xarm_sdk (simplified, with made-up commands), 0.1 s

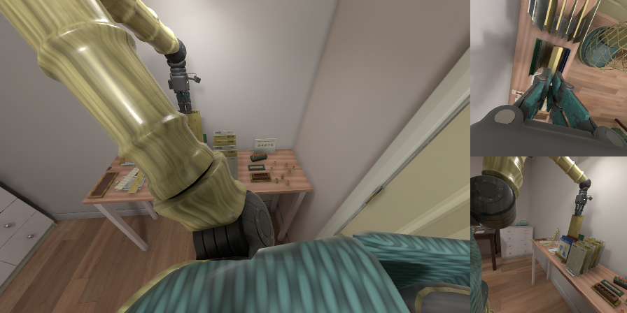R 351 -764 396, -2 10 -99, -15 98 10, 5. Head -85 41. Camera 57 -84 714, 7 -75 -66, -100 -9 0
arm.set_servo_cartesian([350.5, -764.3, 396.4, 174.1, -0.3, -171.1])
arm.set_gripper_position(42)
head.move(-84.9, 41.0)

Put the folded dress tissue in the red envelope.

arm.set_servo_cartesian([351.0, -767.2, 376.6, 173.3, -0.2, -171.2])
arm.set_gripper_position(0)
head.move(-84.8, 41.0)
